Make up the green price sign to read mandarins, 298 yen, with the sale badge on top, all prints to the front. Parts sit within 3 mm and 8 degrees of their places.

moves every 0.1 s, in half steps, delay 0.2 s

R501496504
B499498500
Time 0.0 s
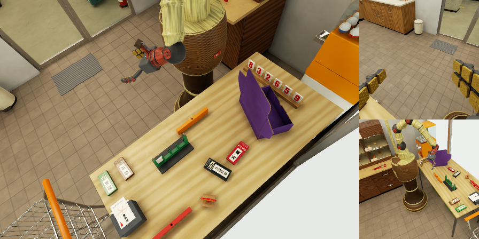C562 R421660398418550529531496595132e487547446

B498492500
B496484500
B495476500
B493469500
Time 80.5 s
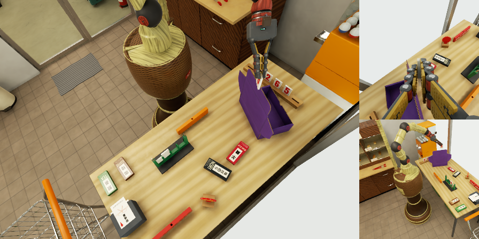C562 R550655369498568426400501504005e467562458

R385516456498532502500
R387528458498530500500
R391540459500530502500
R394548461500530500500
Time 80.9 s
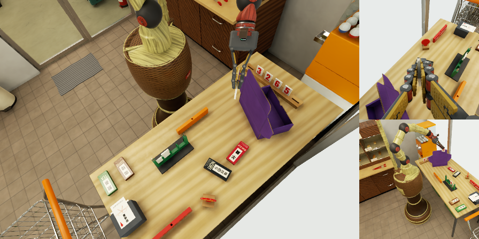C562 R528657360482568429403500525005e461561457

R398554462500528500500
R401562463498526500500
R405566467498526502500
R406572468498524502500
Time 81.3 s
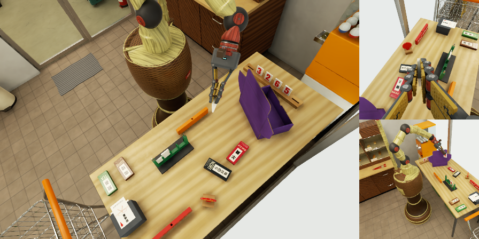C562 R508667352469568434410501543005e460563454

R410574468500524500500
R412576469500524500500
R414578471498522500500
R417582472498522500500
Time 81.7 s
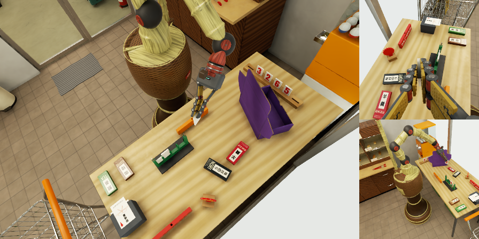C562 R490682345458568440418500557005e462568447

R419582472498520500500
R421580473500520500500
R426580477500518500500
R432578479500518500500
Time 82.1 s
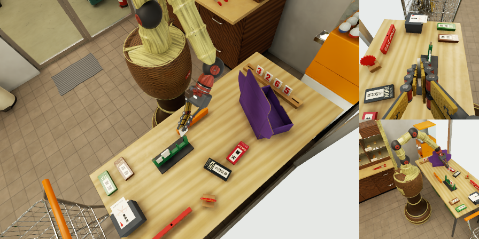C562 R474698339449568446427500569005e465576436

R443576483498514500500
R454570487498512500500
R470556494
R484540499500504500500
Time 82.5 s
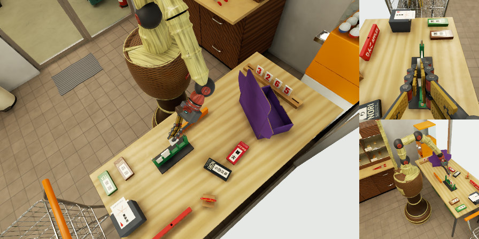C562 R461714334443568453436500577005e466585425

R494520501
R498510502
hold
hold
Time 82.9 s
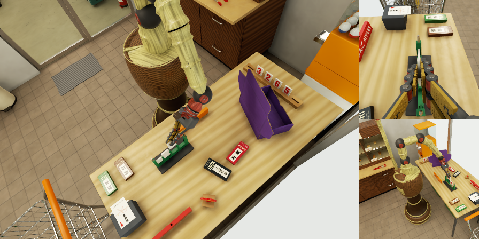C562 R458722333442567454438500579005e467591420

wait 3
R499496504
R499496506
hold
hold
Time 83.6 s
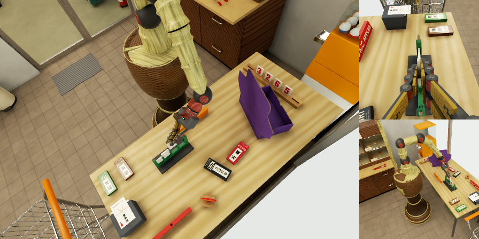C562 R458722333442567454438500579005e468592419

R501496504
hold
hold
R496500501
R493502497
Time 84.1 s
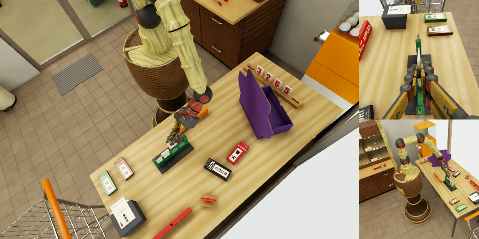C562 R459722334442567454438500578005e468592420

R493506497
R498506500
R499508504
R501506504
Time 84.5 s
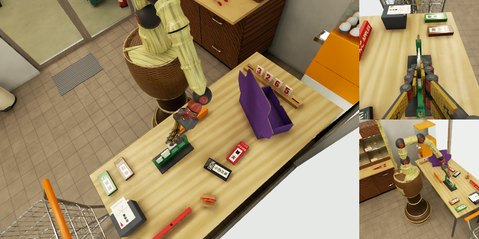C562 R458723333442568454438500579005e468593419

R498508502
R500508502
R498508502
R500508502
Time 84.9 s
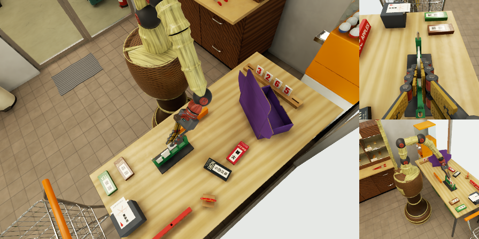C562 R458726333442567454438500579005e468594418

R498508502
R498508502
R499506504
R499506504
